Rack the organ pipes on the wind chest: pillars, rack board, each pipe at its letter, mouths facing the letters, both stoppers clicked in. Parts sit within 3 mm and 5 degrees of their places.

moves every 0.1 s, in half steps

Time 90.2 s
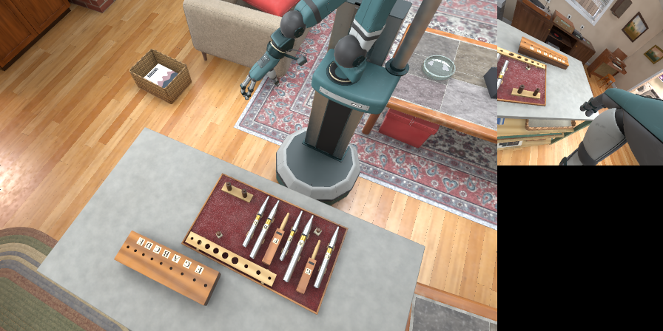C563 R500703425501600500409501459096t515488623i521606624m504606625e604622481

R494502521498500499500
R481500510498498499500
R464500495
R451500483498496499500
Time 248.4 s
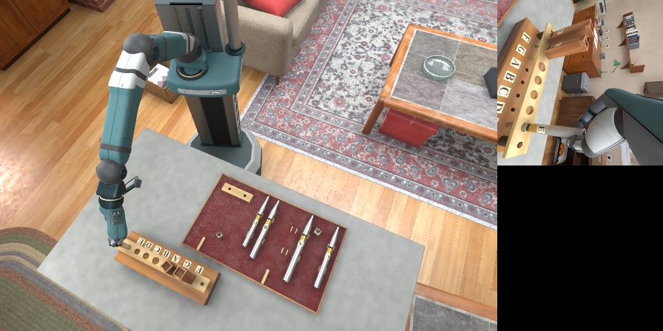C563 R383727303448582476542500409004t515534625i515561625m507544563e413653422

Rt501506498i501494498
Rt500502499i500498499
Rt499499500i500501500m500499500
Rt500497500i500503500
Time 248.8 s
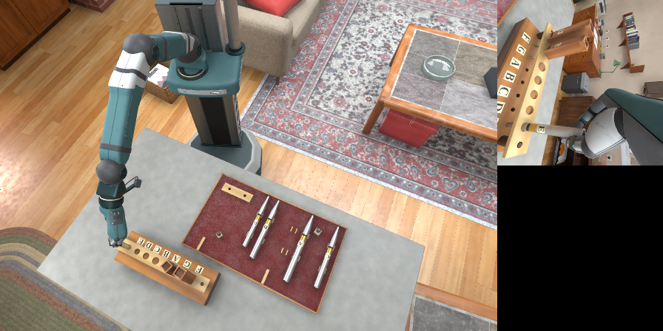C563 R383727303448582476542500409006t515533625i515562625m507545563e413653422

Rt500497500
Rt500498500
Rt500498500i499500500m500499504
Rm500499506
hold
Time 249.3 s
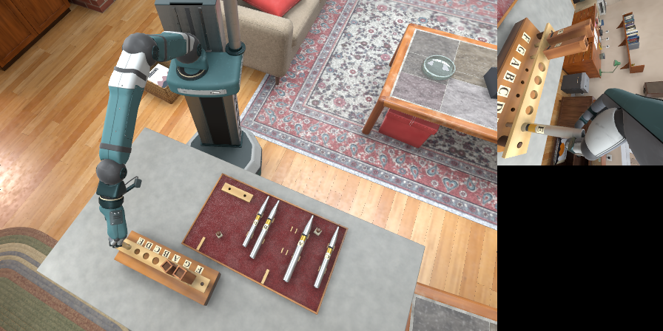C563 R383727303448582476542500409009t515530625i515564625m507543565e413653422

Ri500499500
Rm499500502
R501498503m499500502
R511484506
R524470509500498500500m500500502
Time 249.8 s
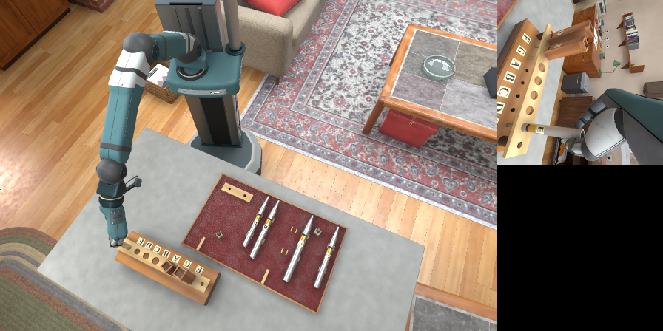C563 R384725303448582476542500409009t515529625i515564625m506543570e414652422

R548470514500492500500m500500502
R571486516499488502500m500500502
R592518516497484501500m500500502
R609548511495482502500m500500502
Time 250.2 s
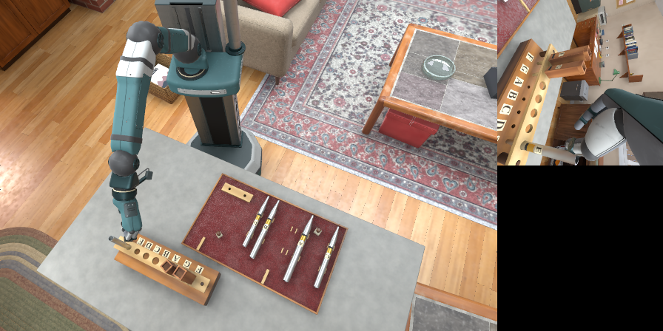C563 R395722306449582472547499412009t515529625i515564625m506543571e419646426

R616562510495480502500
R618564511497480503500m500501502
R617562512495480502500
R620564511495480502500
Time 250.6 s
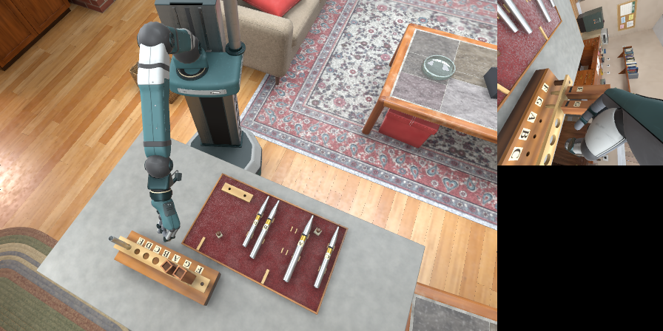C563 R419735308453580462560498420009t515529625i515564625m506543574e427647425

R620564511496478500500
R620564511496478500500
R620562511496478500500
R620562511495478502500
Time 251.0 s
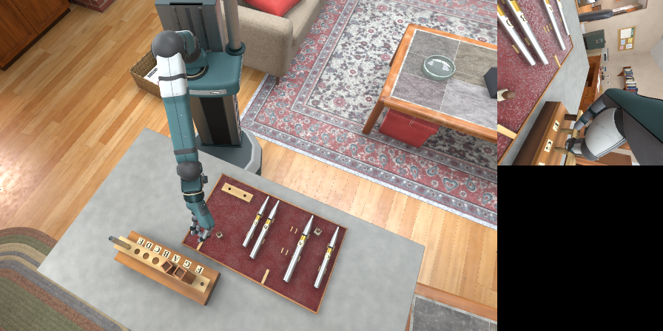C563 R447750310459577451573496431009t515529625i515564625m506543574e436652421

R619564513493478502500
R617564512494480500500
R609558511496482500500
R596550511496484500500
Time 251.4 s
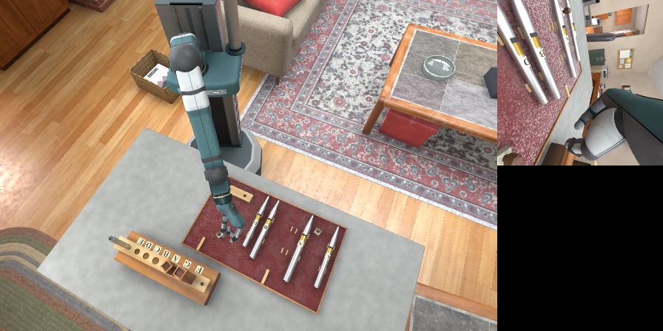C563 R471763312466575443582494443009t515529625i515564625m506543574e446661416

R576538509496488499500
R553526507498492499500
R528512504
R512504502500498500500
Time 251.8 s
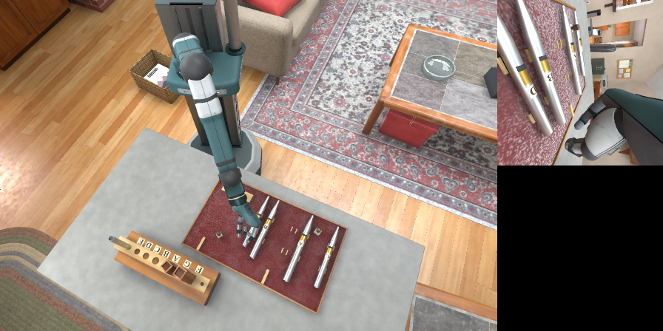C563 R482769313470574440586493449009t515529625i515564625m506543574e452666415

hold
hold
R500516500t500498500i500503500
R502534501
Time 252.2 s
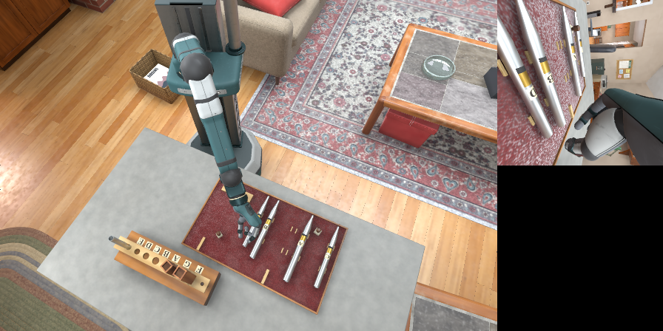C563 R483770313470574440586493449010t515529625i515564625m506543574e452667414

R501544503
R501542503498500499500
R499536502
R500530500
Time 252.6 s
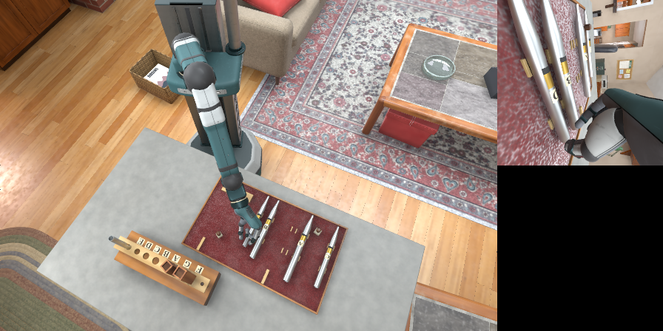C563 R483779313470574439586493449013t515527625i515566625m506543574e453673412

R500528500
R500526500
R499516502
hold
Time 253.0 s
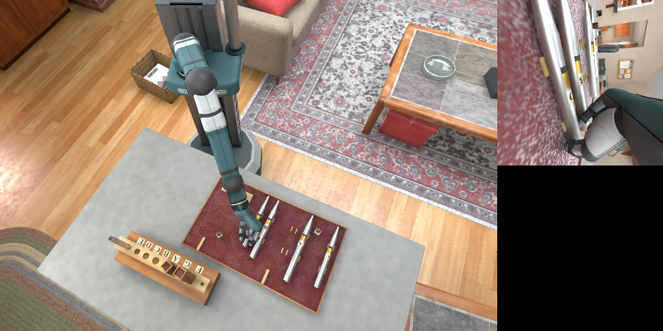C563 R483784313470573439586492449012t514528624i515566625m506543574e454676410

hold
Rt502499500
R500502500t502505500i500495500
hold
Ri500495500
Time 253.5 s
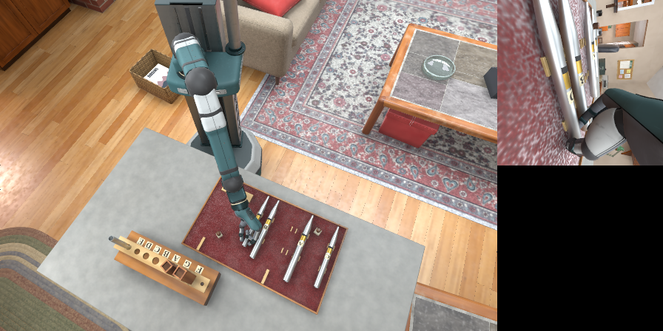C563 R483784313470573439586493449008t514531624i515563626m506543574e454676410

Rt501505500i500497500
Rt501502499
Rt502506498i501494498m500500499
Rt503509497i502490496m500500497
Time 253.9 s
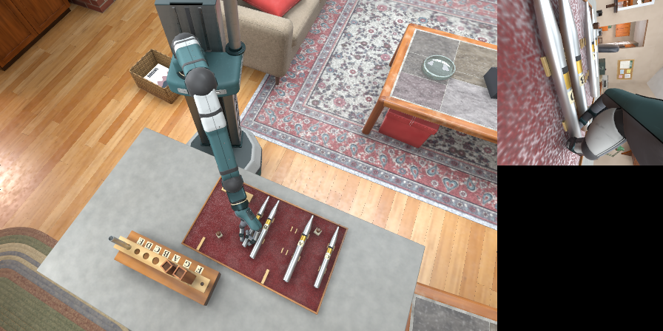C563 R483784313470573439586493449006t514532624i515562626m506544574e454676410

Ri502491497
Rt502510497i501491497m500500497
Rt503508498i501492498m500500497
Rt502505499i500495499m500500497
Rt502503499i500496499m500500497
Rm500500497
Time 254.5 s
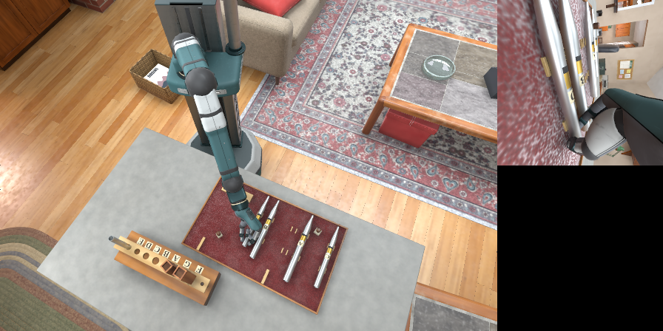C563 R483784313470573439586493449006t513532624i515562625m507544568e454676410

R500498500
R500490500
R500476500501498503500t502505499
R501462503
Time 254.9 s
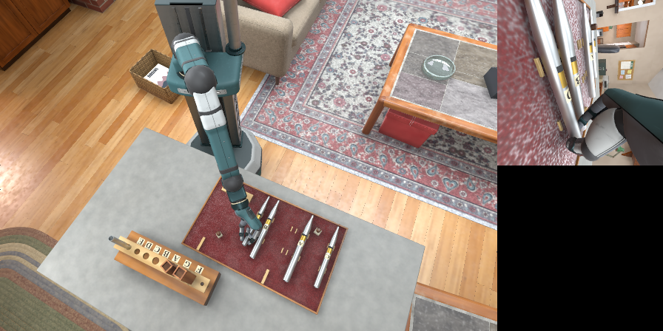C563 R483782313470573439586494450007t514531624i515561625m507544567e453675411

R501452503499498502500
R500444504491498501500
R502436507483496500500
R502440511475494499500
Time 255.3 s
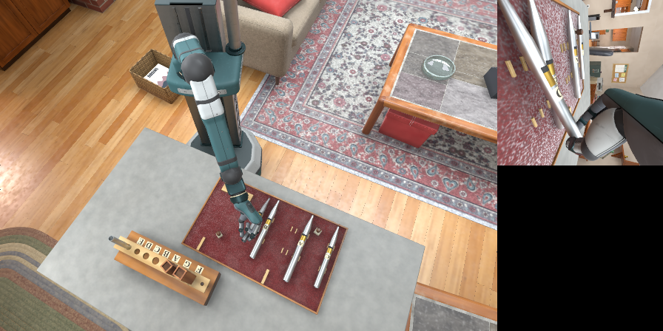C563 R483770314471569434587491452006t515531624i515561625m507544567e452666415

R502448511467494498500
R502452511463494501500i501495499
R503454514463492503500t500507499i501494499m500500499
R504454517464492505500t500508498i501493498m500501498
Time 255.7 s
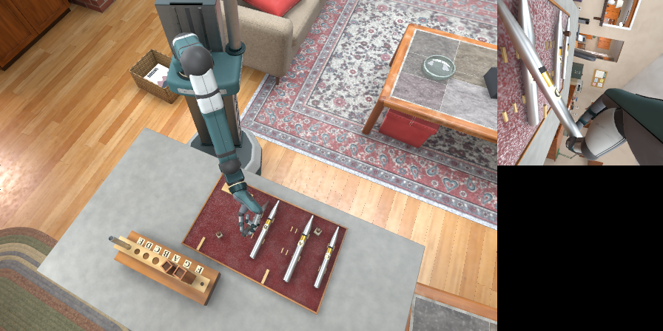C563 R484757317475547416590479462006t515532624i516561626m507544566e452662418

R506458517465494508500t500509498i501491497
R506460517464494510500i501490497m500501498
R506462517463494512500t501510498m500500498
R506466519465496512500t501510497
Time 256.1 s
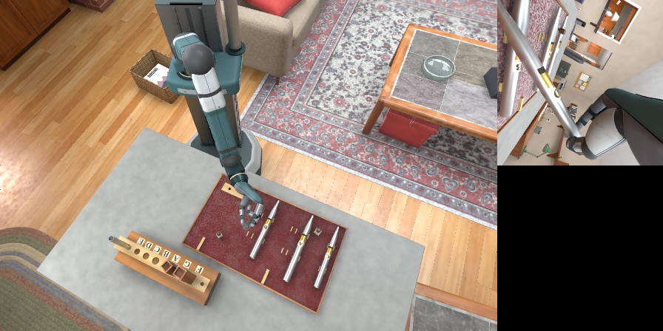C563 R486748320476525406593477470006t515532624i515561625m507545564e454661419

R507468520465496514500
R509470521466498515500
R510474519466498517500
R506474513466502517500t500508498i501491497
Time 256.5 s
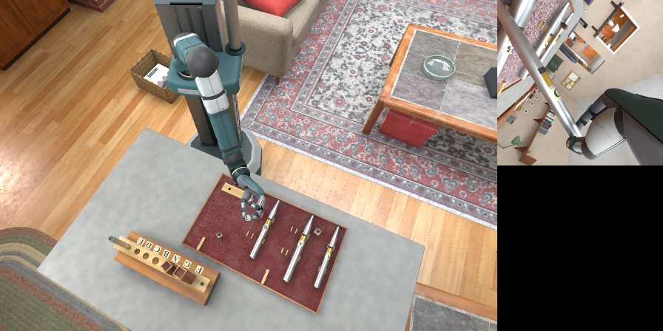C563 R488741324477499403596482478006t515532624i515561625m507545563e456663418

R502472505468504518500t500509498
R500468500468506518500t500508498
R501468498468506518500t500505499i501495499
R501468498469508518500t501504499i501496499m500500501
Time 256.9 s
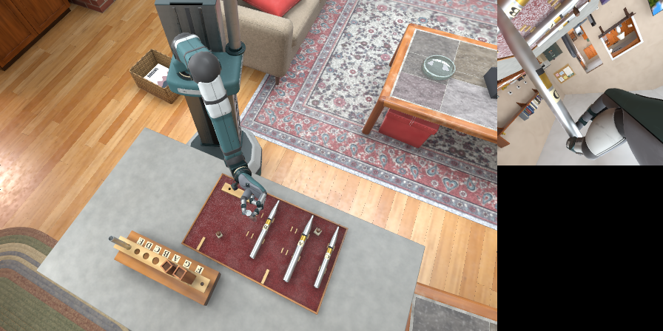C563 R488732325475470408597490477006t514532624i515561626m507545563e457667417

R501470498472508517500m500500502
R501474498479508511500m500500503
R501482498485506507500t500504499
R500492500
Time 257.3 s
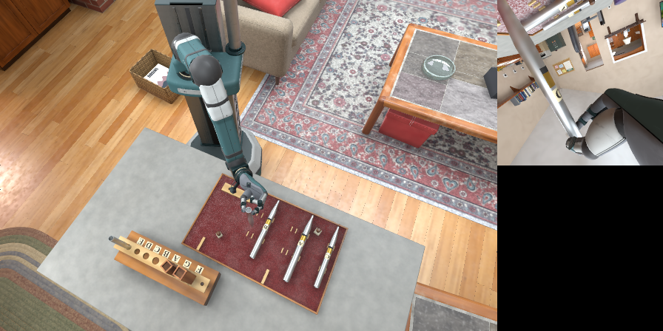C563 R488728325474456414596494474007t515532624i516561626m507545566e458669416

R500496500497502501500
hold
hold
R487492499500502500500
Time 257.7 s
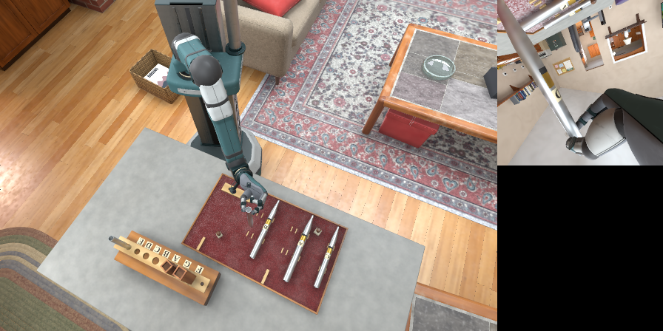C563 R488727325474455415596495473007t514531624i516561626m507545566e458669415

R475482497500504500500
R461470496500506500500
R448464495498508499500
R436454493498510499500
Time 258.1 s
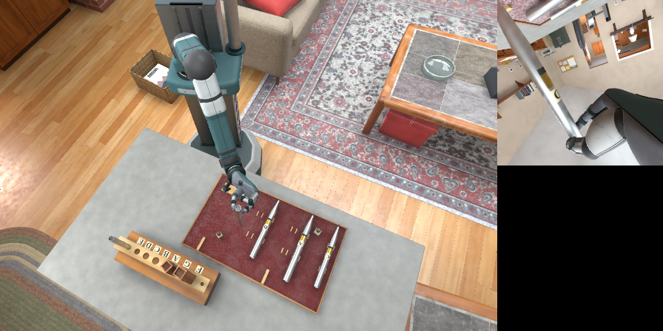C563 R479720324470454416595494469007t514531624i516561626m507545566e454664417

R424448491500512500500t500505499m500499501
R414442489500514500500t500506498i500494498m500499500
R407444490498516499500t501507498i501493498m500500499
R399458489497518501500t501508498i501492498m500501498
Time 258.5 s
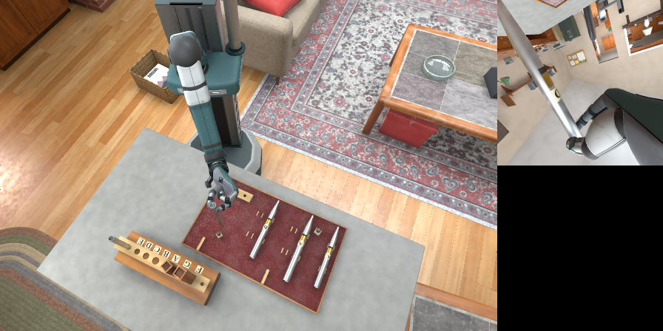C563 R461709322461454420591494459006t514532624i516561625m507544566e445655420

R392476487499520502500t501509498i502491497m500501498
R388486485500520500500t500510498i501490497m500501498
R388490485498520499500t500510497m500500498
R389490488498520499500t501510497
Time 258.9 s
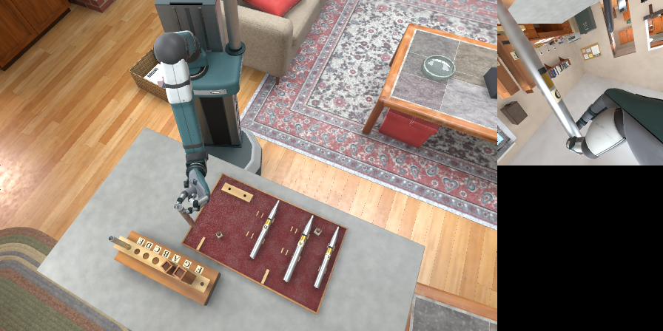C563 R438706320450453427584495446006t514532624i515561625m507545563e436652421

R387492487498520499500t501508498i501492498
R387492487500520500500t501507498i501493498
R387492487500520500500t501506498i501494498
R390490486499520502500t500507498i501492497
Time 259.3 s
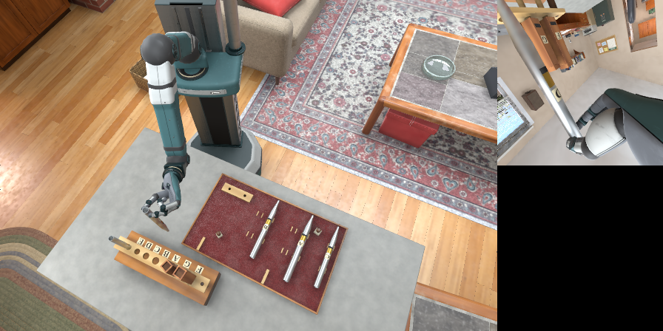C563 R417704317442452434577494436006t514532624i515561625m507545563e427652420

R393492483499518502500t501508498
R409498470500516500500t501509497i502491497
R428502458498512499500t501510497i502490497
R450504451
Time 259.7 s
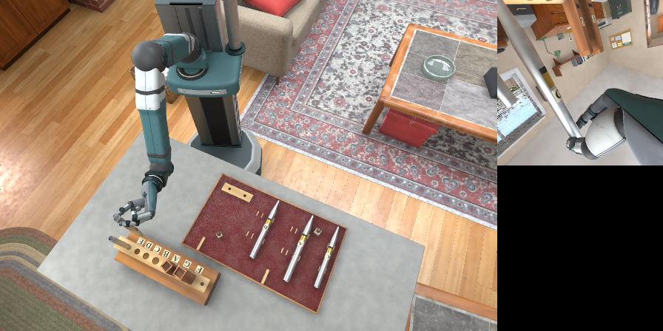C563 R396704310435451442568494427006t514532624i516561625m507545563e419656418

R469506452501504498500
R481506461
R487508467502502501500
R491510473
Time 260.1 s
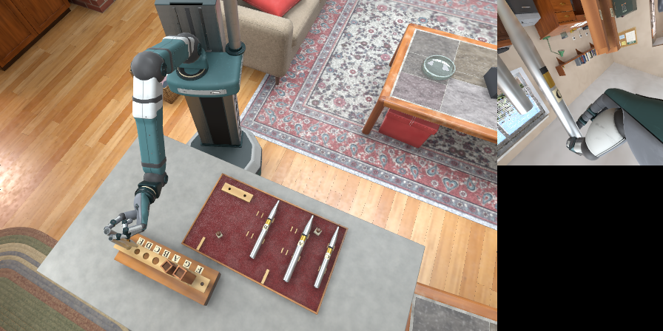C563 R392705302433451443567495426006t514532624i516561625m507545563e417662414

R493512478t500506498i500494498
R496508488t500504499i500496499m500500501
Rm500500502
Rm500499503
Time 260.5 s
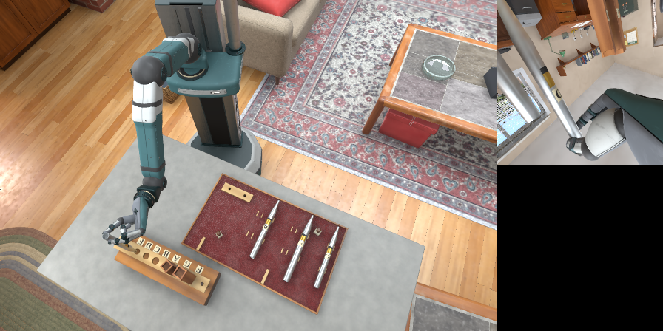C563 R391707300433452443567495426007t514532624i516561625m507545564e417665412

hold
R503500499
R503508499
R501514498503500499500
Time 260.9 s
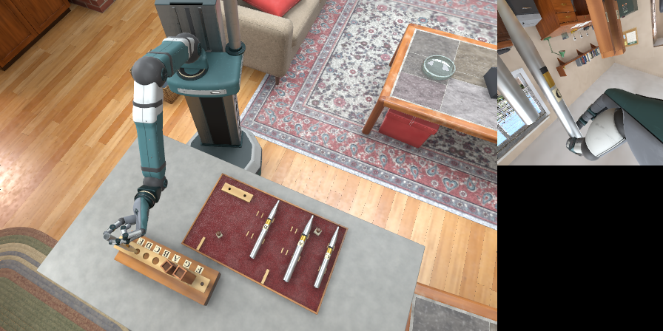C563 R391708300433452443567495426006t514531624i516561625m507544566e417665412

R500512500
hold
hold
hold
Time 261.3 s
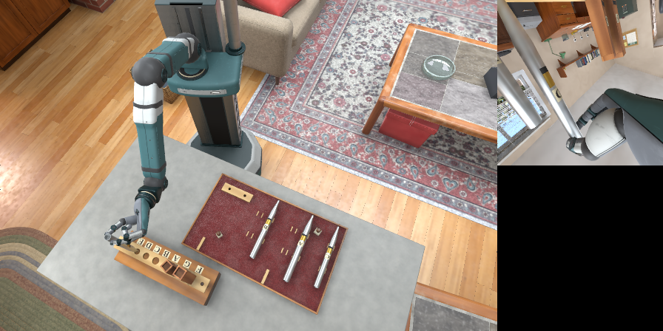C563 R391709300433453443567495426006t514531624i516561625m507544566e417666412

R500510500505498493500
R497522501511496489500
R499526502515496484500
R499526502518494481500
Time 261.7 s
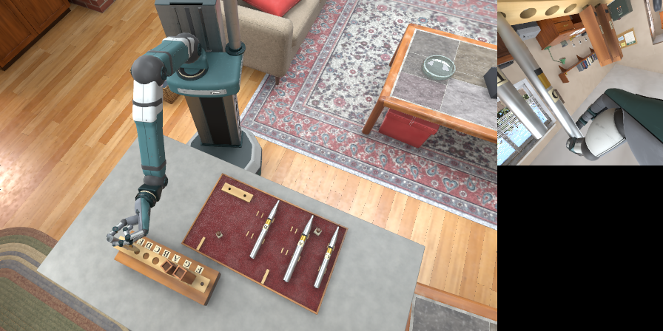C563 R391714300431464437569495427006t514531624i516561625m507544566e417664412

R501526503519494479500t501505499m499500501
R501524503520496480500
R499524502518496481500t501504499
R499520502515498484500t500505499i500494499
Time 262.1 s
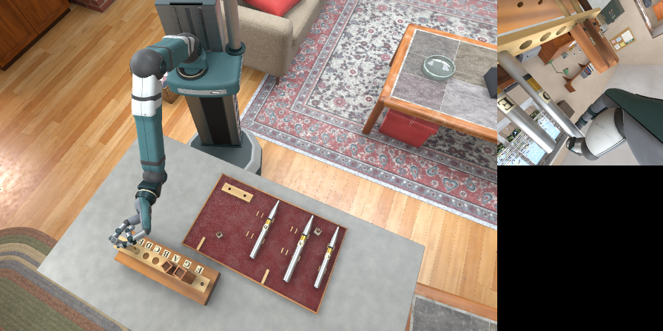C563 R391720300429482432570495429006t515532624i516561625m506544567e417661415

R500512500510498491500t500504499i500495499m500501499
Rm500501500
hold
R500500500m500500501
hold
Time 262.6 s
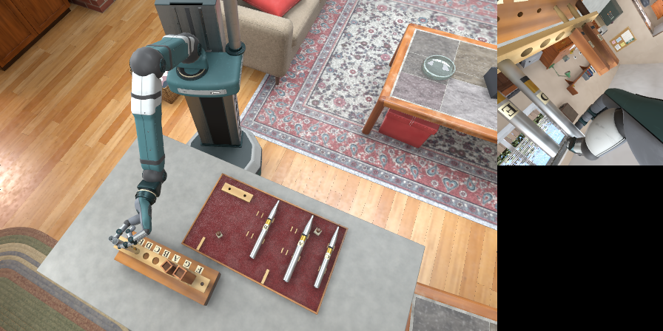C563 R391721300429486431570495429007t514531624i515561626m506544566e417660415

R499506502
R499512502
R500514500499500502500
R500512500
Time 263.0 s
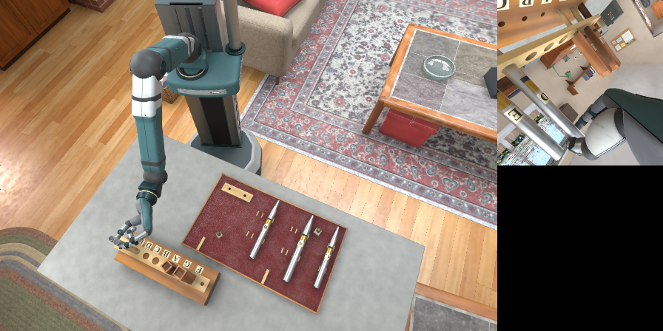C563 R391723300429485431570495429006t514531624i515561626m506544567e417661415

R500512500
R500512500
R500508500
hold
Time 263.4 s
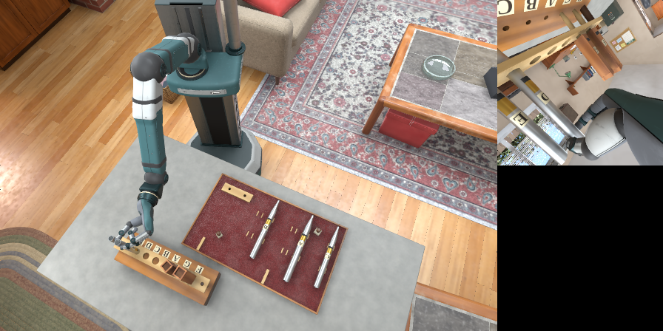C563 R391725300429485431570495429006t514531624i515561626m506544567e417662414

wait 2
Rt500503500i501496499
Rt500501500i500499500
Rt500499500i500501500
Rt500497500i499503500
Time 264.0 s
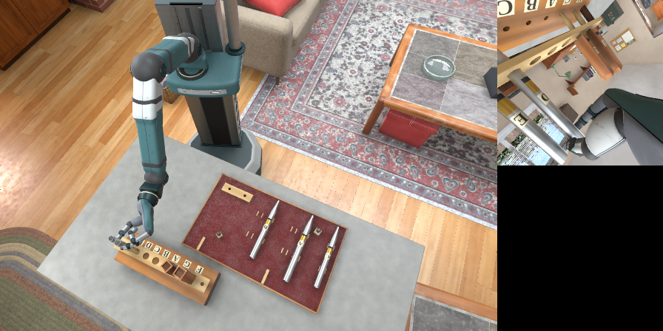C563 R391725300429485431570495429008t514530624i515562626m506544567e417662414

hold
Ri500502500
Rt501500500i500502500m500500502
Rt501500500m500501503
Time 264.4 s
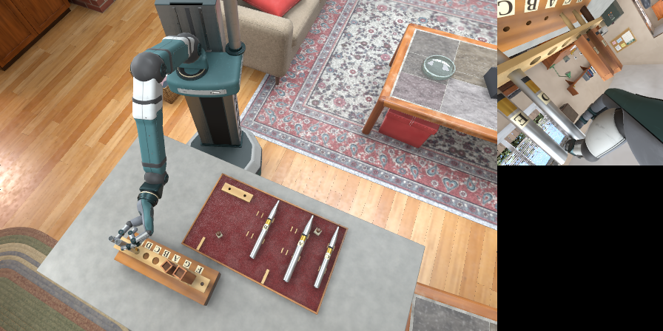C563 R391725300429485431570495429011t514528624i515565626m506544568e417662414

Rm500501503
Rm500500502
Rm500500502
Rm500500502
Rm500500502
R500500500501500498500m500500502
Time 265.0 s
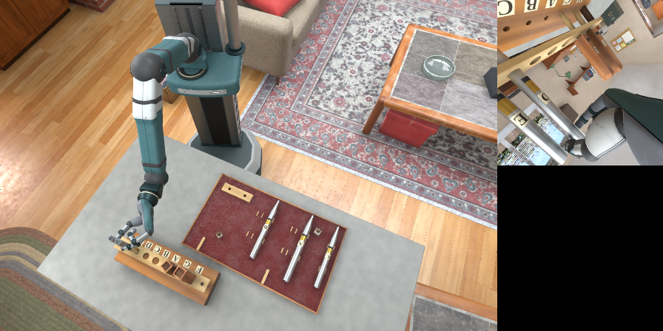C563 R391725300429485431570495429012t514528624i515566626m506545572e417662414

R500498500504498489500
R499496502510498480500
R499492502516498470500m500499501
R498490499522500459500
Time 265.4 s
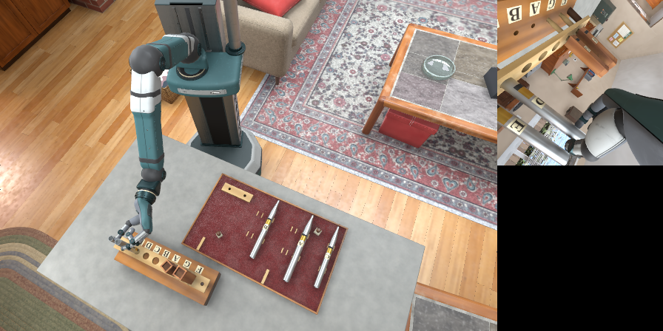C563 R391725300429504430570489429012t515528624i515566626m506544573e417658416

R498490499525502452500m500499501
R498490499526504448500
R499490497526508448500
R497490497528510449500
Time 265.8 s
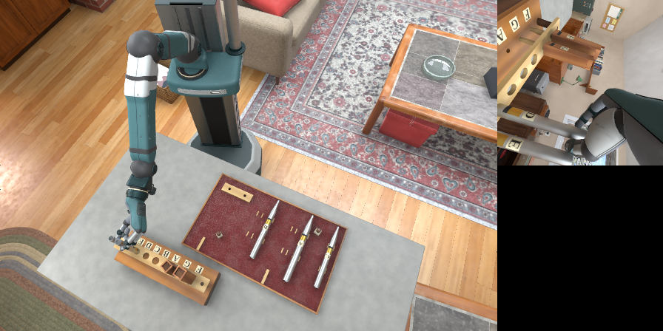C563 R391725300435543437560478423011t515528624i515566626m506543574e417651422

R497490497528514449500
R498490495526518450500
R498492495526520450500
R498492495527522452500
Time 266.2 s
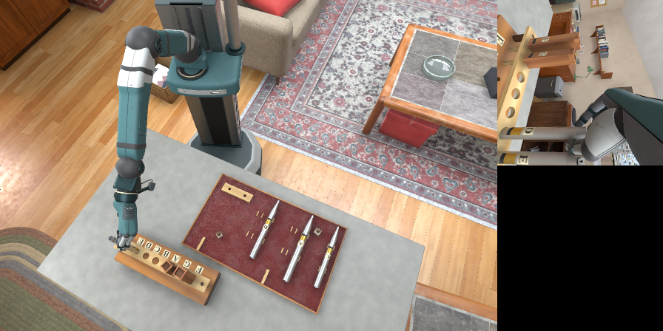C563 R391724299450575456540475412011t515528624i515566626m506543574e416649424

R496494494526524454500
R496496494526528454500
R496496494527530457500
R494494493526532459500
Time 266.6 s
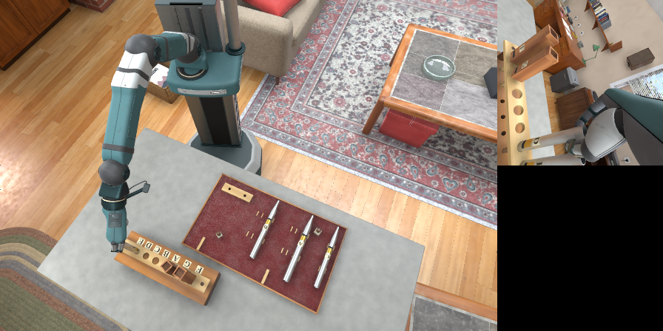C563 R391724299471594481514485402011t515528624i515566626m506543574e415653421

R493496495524532464500
R495498496522530470500
R497500497517522479500
R499500497512516485500
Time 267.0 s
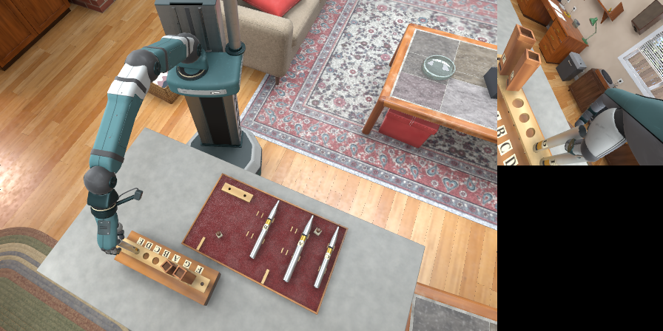C563 R390724299489599499493498400011t515528624i515566626m506543574e413661415

R498498499505508491500
hold
R499500502500500500500
hold
R500500500t500505500i500494500
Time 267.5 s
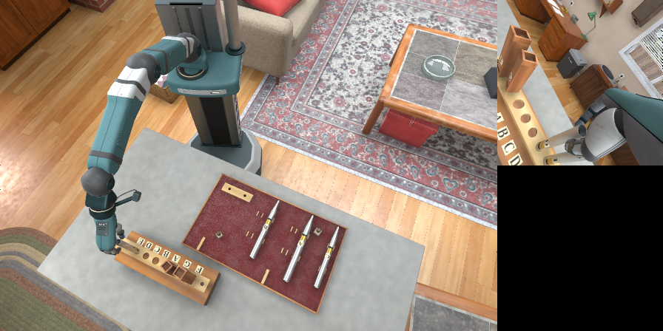C563 R390724299492600501490500400011t515528624i515566626m506543574e412663414

hold
Rt501505500i501493500
Rt501501499i501497499
Rt501505498i501493497m500500499
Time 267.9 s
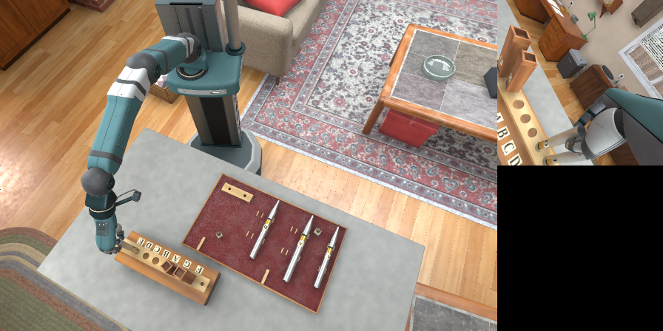C563 R390723299492600501490500400007t515531625i516561626m506543574e412663414

Rt501509498i501491497m500500497
Ri501492498
Rt500509498i501493498m500500497
Rm500500497
Rm500500497
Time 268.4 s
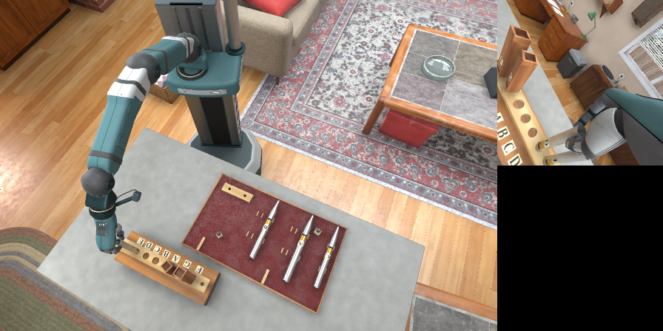C563 R390724299492600501490500400006t515532624i515561626m506544570e412663414

hold
Rm500500497
R500500500500496504500
R501500498499490508500
R503500499499482513500m500500497
